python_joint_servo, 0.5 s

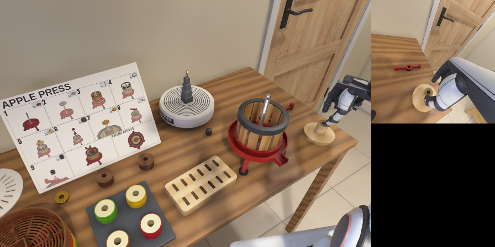R joints 41 19 117 57 27 -77, 563 -287 101, 8 20 -98, 92 -38 0, 30, tips 21 31 177, 21 103 178, 9 62 105, -14 57 94, -30 56 85. Torso joints 488. Base. Camera -38 317 711, 72 -11 -69, -15 -99 0
arm.servo_j([0.719, 0.333, 2.039, 0.989, 0.475, -1.340])
arm.gripper.move(0.030)
arm.move_thumb(0.021, 0.031, 0.177)
arm.move_index(0.021, 0.103, 0.178)
arm.move_middle(0.009, 0.062, 0.105)
arm.move_ring(-0.014, 0.057, 0.094)
arm.move_little(-0.030, 0.056, 0.085)
torso.move(0.488)
base.move(0.000, 0.000, 0.000)

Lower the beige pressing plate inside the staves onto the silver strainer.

arm.servo_j([0.718, 0.335, 2.047, 1.017, 0.466, -1.364])
arm.gripper.move(0.031)
arm.move_thumb(0.021, 0.030, 0.177)
arm.move_middle(0.009, 0.062, 0.106)
